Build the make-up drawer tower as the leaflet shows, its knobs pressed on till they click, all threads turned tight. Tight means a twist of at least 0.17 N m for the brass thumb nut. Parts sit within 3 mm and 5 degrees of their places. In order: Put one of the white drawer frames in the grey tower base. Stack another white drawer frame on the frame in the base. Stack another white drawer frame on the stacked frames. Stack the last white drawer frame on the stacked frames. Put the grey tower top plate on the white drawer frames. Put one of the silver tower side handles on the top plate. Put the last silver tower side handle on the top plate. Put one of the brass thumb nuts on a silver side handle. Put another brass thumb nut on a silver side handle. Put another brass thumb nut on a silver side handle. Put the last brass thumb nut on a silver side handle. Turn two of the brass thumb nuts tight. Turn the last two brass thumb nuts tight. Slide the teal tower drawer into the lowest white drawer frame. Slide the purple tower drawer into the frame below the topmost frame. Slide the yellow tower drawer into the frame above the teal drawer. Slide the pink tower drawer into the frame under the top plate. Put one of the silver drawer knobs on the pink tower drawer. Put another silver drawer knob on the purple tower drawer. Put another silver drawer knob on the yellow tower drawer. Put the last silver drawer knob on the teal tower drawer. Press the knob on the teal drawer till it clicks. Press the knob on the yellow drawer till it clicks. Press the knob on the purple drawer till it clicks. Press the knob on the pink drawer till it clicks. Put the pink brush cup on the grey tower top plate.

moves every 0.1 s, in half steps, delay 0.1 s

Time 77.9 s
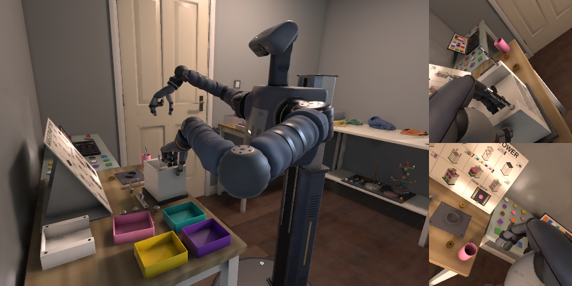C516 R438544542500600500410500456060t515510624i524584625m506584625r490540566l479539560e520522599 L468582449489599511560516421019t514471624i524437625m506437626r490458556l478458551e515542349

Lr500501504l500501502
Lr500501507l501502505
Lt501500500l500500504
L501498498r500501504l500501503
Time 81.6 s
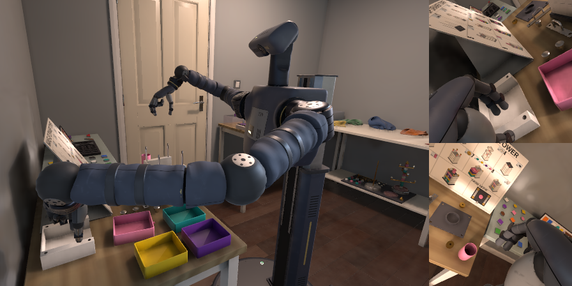C516 R438544542500600500410500456060t515510624i524584625m506584625r490540566l479539560e520522599 L422592372492599512554514417030t515476624i524431625m506431626r490460566l479461559e514546351

L490546503500502500500
L490542503
L493532502
L497520500
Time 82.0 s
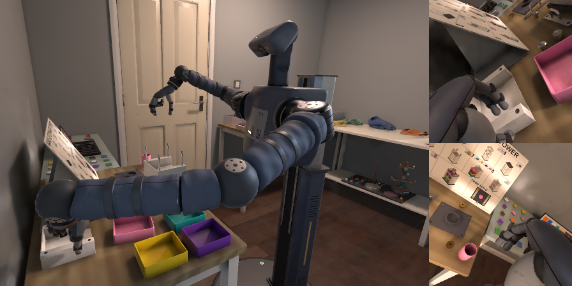C516 R438544542500600500410500456060t515510624i524584625m506584625r490540566l479539560e520522599 L420601373493599512553514417030t515476624i524431625m506431626r490460566l479461559e511550355

L497510500
L498504499
hold
hold
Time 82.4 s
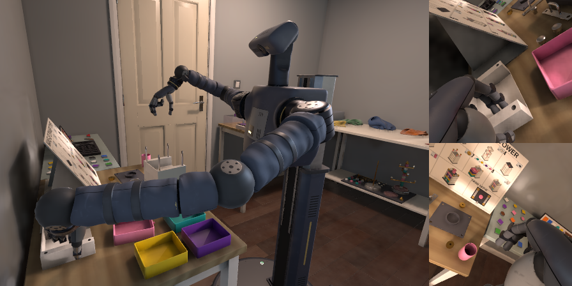C516 R438544542500600500410500456060t515510624i524584625m506584625r490540566l479539560e520522599 L419604373493599512554514417030t515476624i524431625m506431626r490460566l479461559e510551357

Lt500495500i500505500m500506500
hold
Lt500495500i500505500m500506500
Lt500496500i500506500m500506500
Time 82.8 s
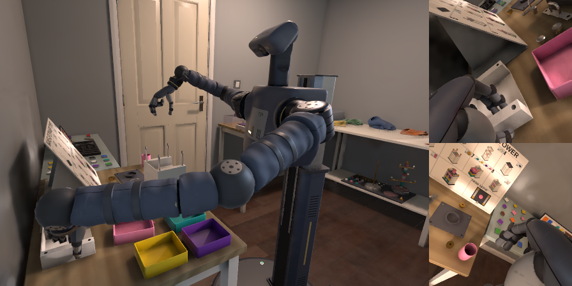C516 R438544542500600500410500456060t515510624i524584625m506584625r490540566l479539560e520522599 L419604373493599512554514417021t515472624i524435625m506436626r490460566l479461559e510551357

Lt500496500i500505500m500506500
Lt500496500i500506500m500506500
Lt500501500m500500499
Lt501491497i499504498m500505497l500500499
